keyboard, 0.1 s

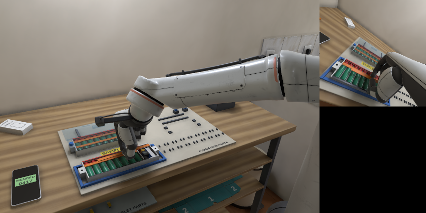R -86 492 648, 0 100 3, -38 -3 92, 0, tips 25 53 154, 26 78 157, 10 63 92, -15 60 82, -31 58 74. Base. Camera 1360, 2 45 89, 100 -4 0

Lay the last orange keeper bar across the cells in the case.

> a6 f3 s9
